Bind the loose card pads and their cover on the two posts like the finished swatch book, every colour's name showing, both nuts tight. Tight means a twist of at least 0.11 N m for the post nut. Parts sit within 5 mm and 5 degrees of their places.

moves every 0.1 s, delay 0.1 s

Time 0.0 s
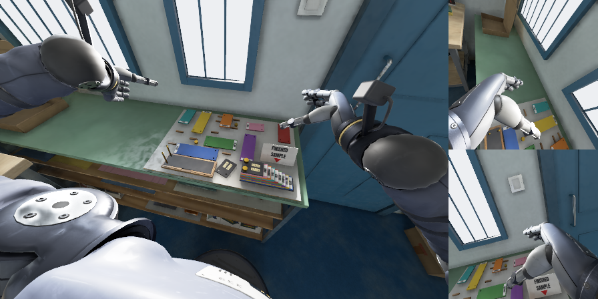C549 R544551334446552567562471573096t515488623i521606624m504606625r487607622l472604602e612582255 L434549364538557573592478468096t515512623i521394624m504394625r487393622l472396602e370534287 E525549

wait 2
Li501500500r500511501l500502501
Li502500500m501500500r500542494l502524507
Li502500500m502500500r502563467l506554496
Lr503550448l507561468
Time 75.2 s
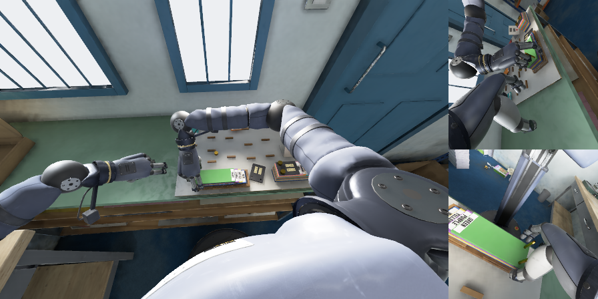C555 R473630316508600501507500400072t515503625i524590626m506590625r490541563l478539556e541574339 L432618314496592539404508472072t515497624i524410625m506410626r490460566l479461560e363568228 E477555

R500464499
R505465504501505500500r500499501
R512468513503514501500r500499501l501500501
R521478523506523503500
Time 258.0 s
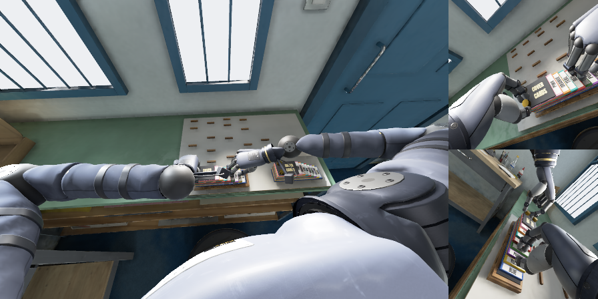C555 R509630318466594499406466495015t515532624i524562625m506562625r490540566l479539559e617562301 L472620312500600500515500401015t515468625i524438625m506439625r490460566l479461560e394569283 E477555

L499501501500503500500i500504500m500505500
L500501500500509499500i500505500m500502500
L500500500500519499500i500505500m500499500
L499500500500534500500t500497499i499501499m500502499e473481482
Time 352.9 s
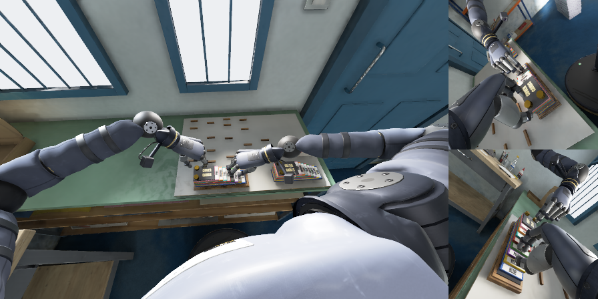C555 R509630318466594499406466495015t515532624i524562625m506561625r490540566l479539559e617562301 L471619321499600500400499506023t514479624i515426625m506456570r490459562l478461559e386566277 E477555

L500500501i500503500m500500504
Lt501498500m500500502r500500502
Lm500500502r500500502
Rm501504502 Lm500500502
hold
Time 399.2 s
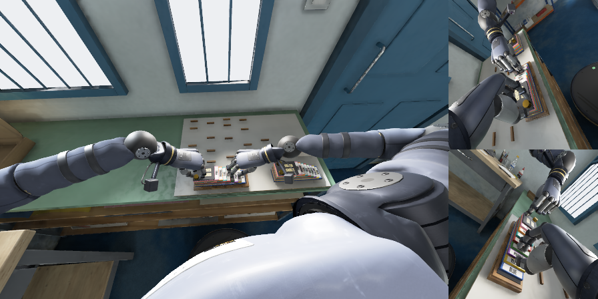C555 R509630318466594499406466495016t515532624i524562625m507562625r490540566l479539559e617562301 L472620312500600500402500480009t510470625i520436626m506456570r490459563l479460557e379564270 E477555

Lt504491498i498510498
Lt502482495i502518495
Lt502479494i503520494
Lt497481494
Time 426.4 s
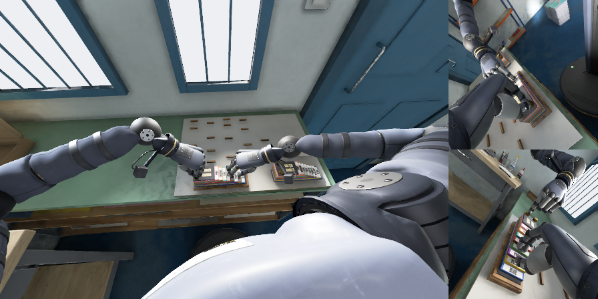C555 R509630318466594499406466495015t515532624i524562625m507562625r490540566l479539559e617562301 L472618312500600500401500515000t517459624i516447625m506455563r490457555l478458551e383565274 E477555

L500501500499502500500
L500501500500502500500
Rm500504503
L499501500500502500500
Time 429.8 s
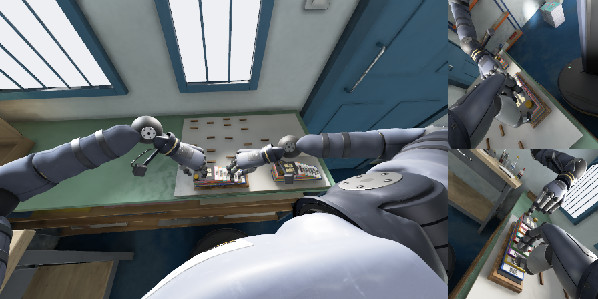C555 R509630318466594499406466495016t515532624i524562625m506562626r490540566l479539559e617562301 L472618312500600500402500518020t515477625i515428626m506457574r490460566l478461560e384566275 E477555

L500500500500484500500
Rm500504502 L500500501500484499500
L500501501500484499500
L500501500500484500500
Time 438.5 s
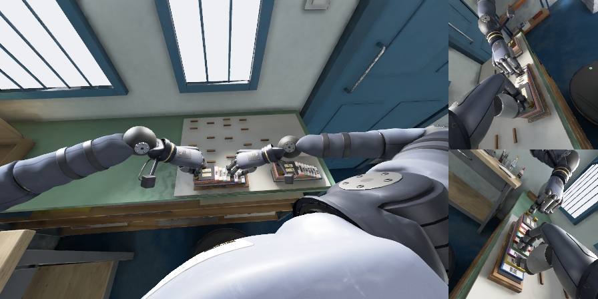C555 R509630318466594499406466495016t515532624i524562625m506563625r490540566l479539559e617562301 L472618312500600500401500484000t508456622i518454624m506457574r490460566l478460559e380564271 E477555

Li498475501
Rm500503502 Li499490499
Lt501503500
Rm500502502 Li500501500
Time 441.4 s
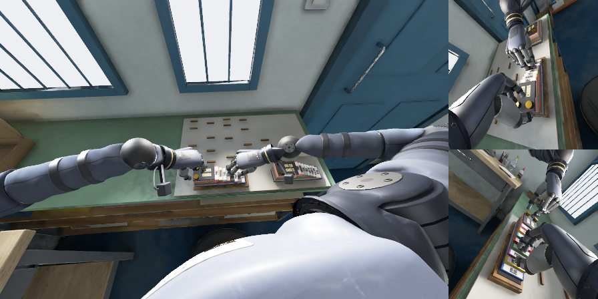C555 R509630318466594499406466495015t515532624i524562625m506562625r490540566l479539559e617562301 L472618312500600500415500447020t515478624i515429626m506457574r490460566l478460559e378565268 E477555

L500500501500484500500e502504501
L500500501500484500500
L500500501500485500500
L500500500500490500500
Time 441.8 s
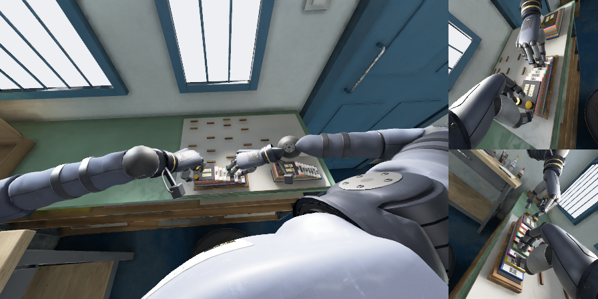C555 R509630318466594499406466495015t515532624i524562625m506562625r490540566l479539559e617562301 L472618313500600500431500428020t515478624i515429626m506457574r490460566l478460559e379568268 E477555

R500505500
hold
hold
R501504500 Lt500495500i500505500
Rm500503503 Li500506500
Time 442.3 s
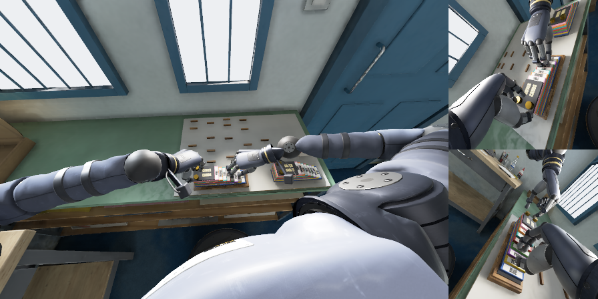C555 R509630318466594499406466495015t515532624i524562625m506562625r490540566l479539559e617562301 L472618313500600500438500422020t515478624i515429626m506457574r490460566l478460559e379569268 E477555

Lt500495500i500506500
R500505500 Lt500496500i500507500
Lt500496500i500506500
R501505501 Lt500496500i501507500
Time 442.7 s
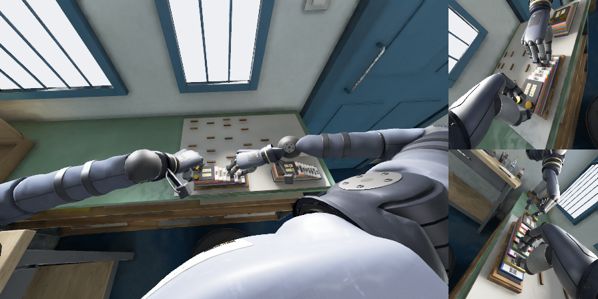C555 R509630318466594499406466495015t515532624i524562625m506561626r490540566l479539559e617562301 L472618313500600500438500422011t515472624i515436626m506457574r490460566l478460559e379569268 E477555

R501504501m500504502 Lt500496500i501507500
Lt500496500i501507500
Lt500495500i501507499
Lt499495500
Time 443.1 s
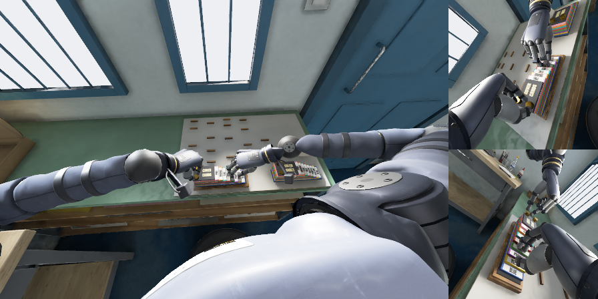C555 R509630318466594499406466495015t515532624i524562625m506562626r490540566l479539559e617562301 L472618313500600500438500422002t515467624i516444626m506457574r490460566l478460559e379569268 E477555

Lt500495500
Lt500495500
Lt500495500
Lt500493498i500506498
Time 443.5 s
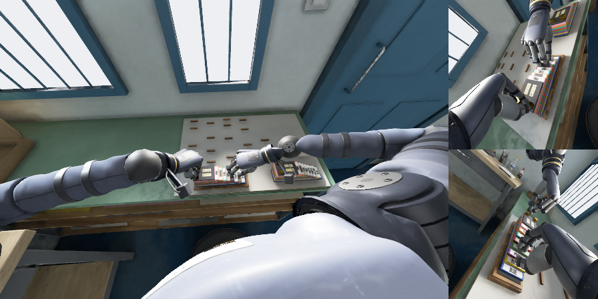C555 R509630318466594499406466495016t515532624i524562625m506562626r490540566l479539559e617562301 L472618313500600500438500422000t515462625i517448625m506457574r490460566l478460559e379569268 E477555

Lt502478490i503521490m500500497r500500498l501500498
Lt505465480i507534479r500500497
Lt506460476i509538474m500500497l501500497
Rm500504501 Lm500500497r500500497
Li508537475m500500497r500500497l500500498
Lm500500497l500500498
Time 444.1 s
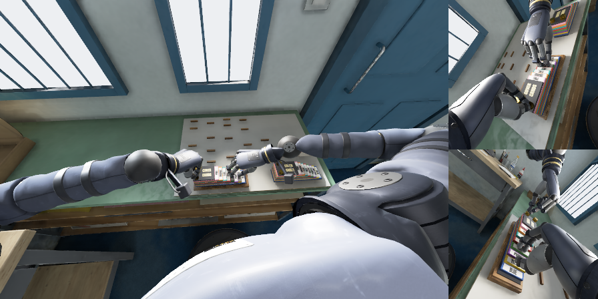C555 R509630318466594499406466495016t515532624i524562625m506562625r490540566l479539559e617562301 L472618313500600500438500422000t515461624i517449625m506457571r490460563l479460556e379569268 E477555

Rm500503502 Lm500500497r500500497l500500498
hold
Lm500500497r500499497l500499498
hold
Lm500500497r499499498l500499498
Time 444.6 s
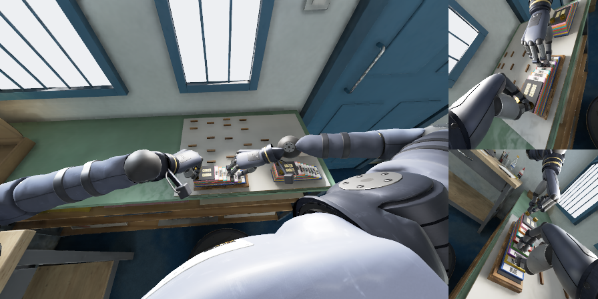C555 R509630318466594499406466495016t515532624i524562625m506562625r490540566l479539559e617562301 L472618313500600500438501422000t515461624i517449625m506456566r491460559l479460553e379569268 E477555

Rm500502502
hold
Lm500499499r500499499l500499499
hold
hold
hold
Rm501503502
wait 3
R500504500
hold
Rm500503502
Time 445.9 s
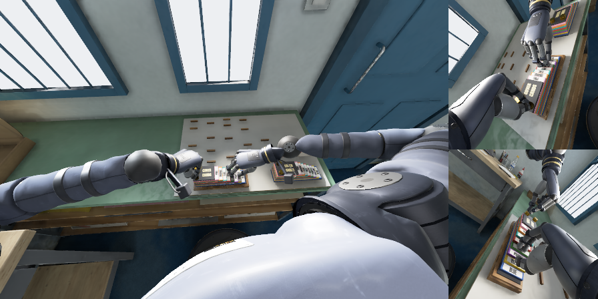C555 R509630318466594499406466495015t515532624i524562625m507562625r490540566l479539559e617562301 L472618313500600500438501422000t515461624i517449625m506455563r490458556l478458551e379569268 E477555

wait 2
Rm500503502 L500500500499501500500
L500500500499503500500
Rm499503502 L500500500500504500500
L500500500500504500500
L500500500500504500500
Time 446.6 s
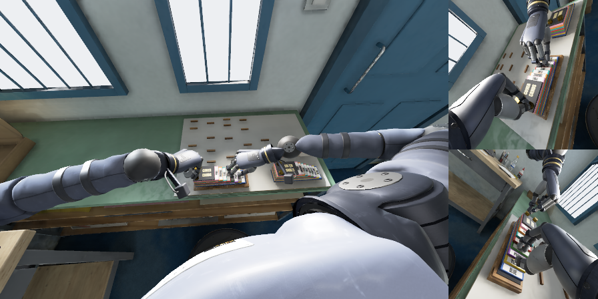C555 R509630318466594499406466495015t515532624i524562625m506562625r490540566l479539559e617562301 L472618312500600500435500424000t515461624i517449625m506455563r490458556l478458551e379569268 E477555

Rm500503502 L500500501499504500500
L500500501499504500500
L500500500500504500500
L500500500500504500500
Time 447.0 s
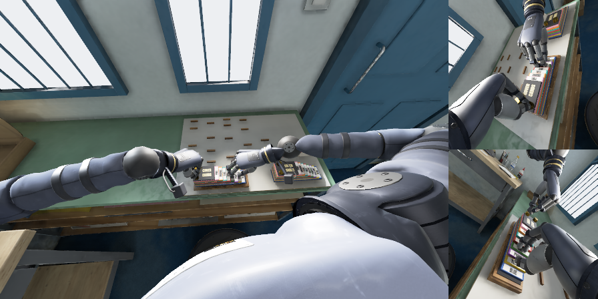C555 R509630318466594499406466495015t515532624i524562625m506562625r490540566l479539559e617562301 L472618313500600500431500428000t516461624i517449625m506455563r490458556l478458551e379568268 E477555

L500500500500504500500
Rm501504502 L500500500500504500500
L500500500500504500500
L500500500500504500500
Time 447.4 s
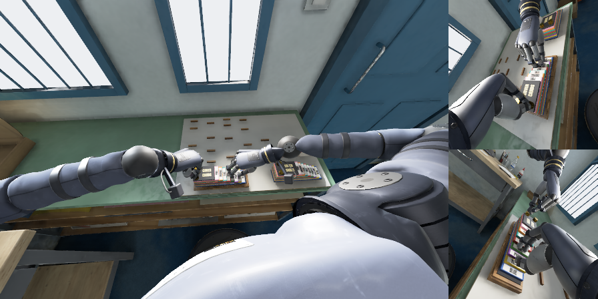C555 R509630318466594499406466495015t515532624i524562625m506561625r490540566l479539559e617562301 L472618313501600500427501432000t517461624i517449625m506455563r490458556l478458551e378567267 E477555

hold
L500500500499502500500
hold
L500500500500502500500
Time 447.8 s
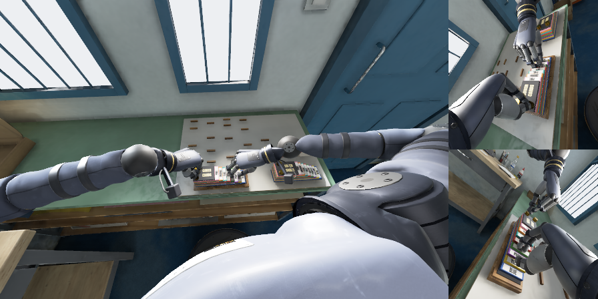C555 R509630318466594499406466495015t515532624i524562625m507562625r490540566l479539559e617562301 L472618313501600500424501435000t517461624i517449625m506455563r490458556l478458551e378566267 E477555

hold
hold
Rm500504502 L501500500499501500500
L501500500499502500500
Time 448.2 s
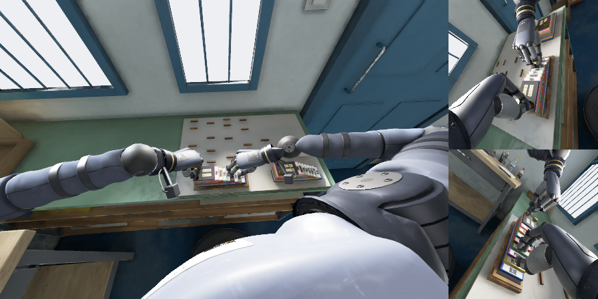C555 R509630318466594499406466495015t515532624i524562625m507562625r490540566l479539559e617562301 L472618313501600500423501436000t518461624i517449625m506455563r490458556l478458551e378566267 E477555

Rm499504503 L500500500500503500500
L500500500500504500500
L501500500500504500500
R501505501 L501500500500504500500
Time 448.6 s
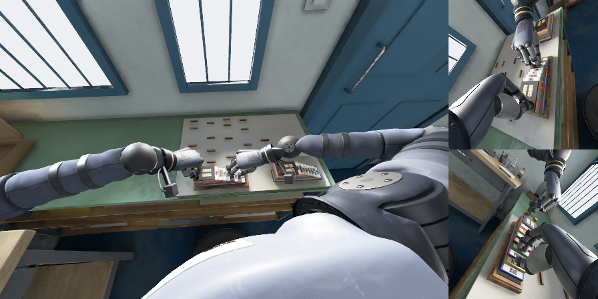C555 R509630318466594499406466495015t515532624i524562625m506561625r490540566l479539559e617562301 L472618313501600500421501439000t518461624i517449625m506455563r490458556l478458551e378566268 E477555

L500500500500504500500
Rm500505502 L501500500500504500500
R501504501 L501500500500504500500
Rm501505502
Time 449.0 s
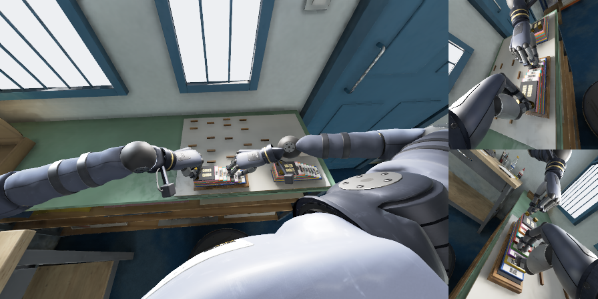C555 R509630318466594499406466495015t515532624i524562625m506562625r490540566l479539559e617562301 L472618313501600500418501443000t518461624i517449625m506455563r490458556l478458551e378565268 E477555

L500500500499502500500
hold
L501500499500502500500
hold
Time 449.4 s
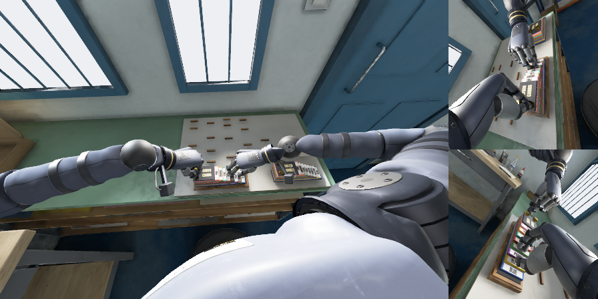C555 R509630318466594499406466495016t515532624i524562625m507562625r490540566l479539559e617562301 L472618313501600500416500445000t518461624i517449625m506455563r490458556l478458551e378564268 E477555

L500500500500502500500
hold
R500504500 L500500500500502500500
hold
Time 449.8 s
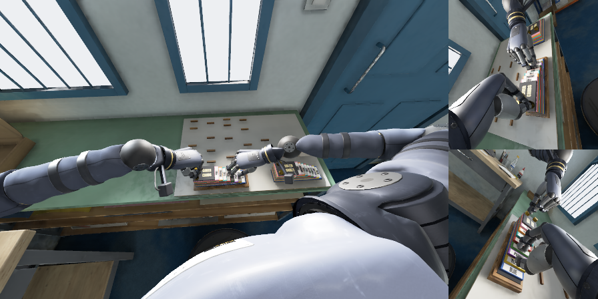C555 R509630318466594499406466495016t515532624i524562625m507563625r490540566l479539559e617562301 L472618313500600500415501447000t519461624i517449625m506455563r490458556l478458551e378564268 E477555

Rm500504503
L500500500500502500500
Rm500504503
L500500500499502500500
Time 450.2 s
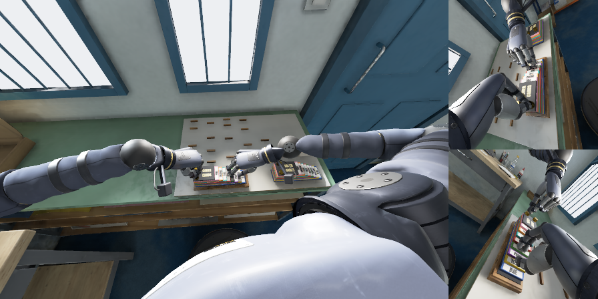C555 R509630318466594499406466495016t515532624i524562625m506562625r490540566l479539559e617562301 L472618313501600500414501449000t519461624i517449625m506455563r490458556l478458551e378564268 E477555

hold
L500500500500502500500
hold
L500500499500502500500
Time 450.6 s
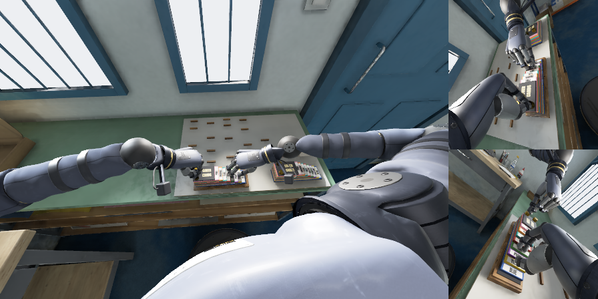C555 R509630318466594499406466495015t515532624i524562625m506562625r490540566l479539559e617562301 L472618313501600500413501450000t518461624i517449625m506455563r490458556l478458551e378564268 E477555

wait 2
Lt502462478r500499500
Lt500473486i505526485m500500502r500500501l500501501
Lt498496497i501501497m500501507r500501506l501501503
Lt496515500i498481500l501503506
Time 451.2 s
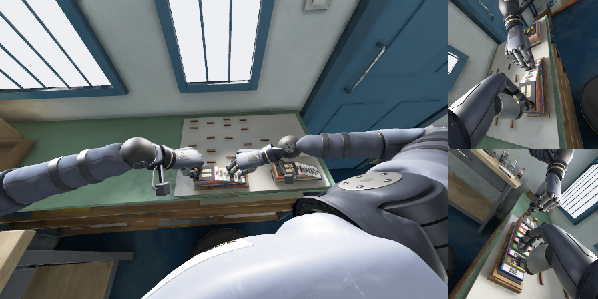C555 R509630318466594499406466495015t515532624i524562625m506562625r490540566l479539559e617562301 L472618313501600500413501452000t518461624i517449625m506455563r490458556l478458551e378564268 E477555

Lt496519500i498480500m500501508r500501504l501502507
Rm500505502 L500500501i498481501m500500505r500500502
Lt500507500i500494500m500500503r500500502
Lm500500502r500500502l500500501
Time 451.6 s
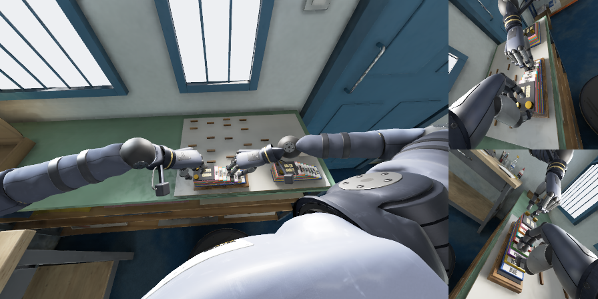C555 R509630318466594499406466495016t515532624i524562625m506562626r490540566l479539559e617562301 L472618312501600500412501452019t515477624i515429625m506457573r490459562l479461558e378564268 E477555

Rm500504502 Li500501500m500500501r500500502l500500501
Lr500500502
hold
Lr500501501
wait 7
Rm500503502
hold
hold
hold
L500500500500503500500
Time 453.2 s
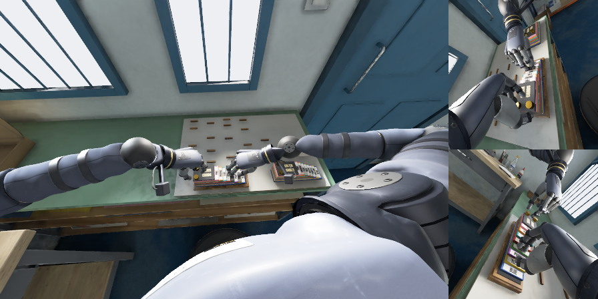C555 R509630318466594499406466495016t515532624i524562625m506562625r490540566l479539559e617562301 L472618313501600500412501452020t515478624i515428625m506457574r490460566l479461560e378564268 E477555

L500500500500505500500
L500500501500507500500
L500500501500507500500
L499500501500507500500
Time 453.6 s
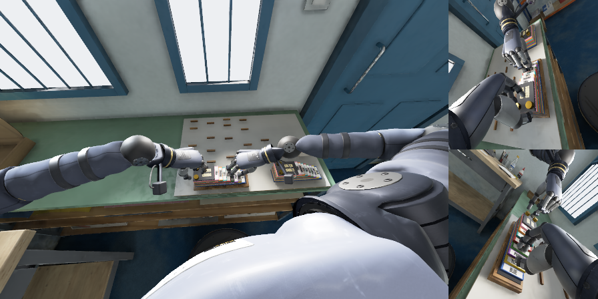C555 R509630318466594499406466495016t515532624i524562625m506562625r490540566l479539559e617562301 L472618313501600500409501459020t515478624i515428625m506457574r490460566l479461560e378563269 E477555

L500500500500507500500
L500500500500506500500
L500501501500506500500
Rm501503502 L500501501500507500500
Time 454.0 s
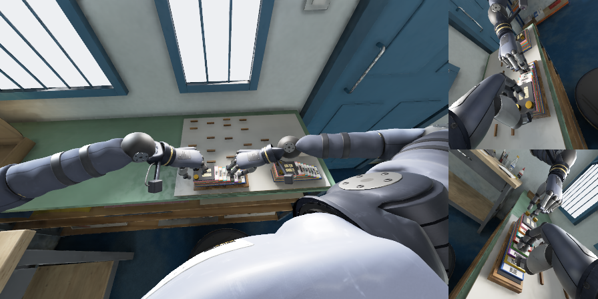C555 R509630318466594499406466495016t515532624i524562625m506562625r490540566l479539559e617562301 L472618312500600500405500468020t515478624i515428625m506457574r490460566l479461560e378563269 E477555

L500500500500507500500
L499500500500507500500
L499500501500506500500
Rm500503503 L500500500499504500500
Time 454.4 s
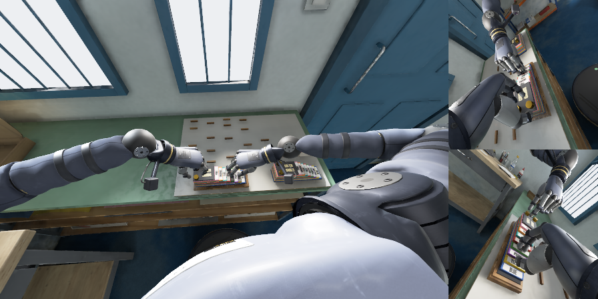C555 R509630318466594499406466495016t515532624i524562625m507562625r490540566l479539559e617562301 L472618312500600500402500478020t515478624i515428625m506457574r490460566l479461560e379563270 E477555

L500500500
L499500501500500500500
hold
R501504500m500504502
hold
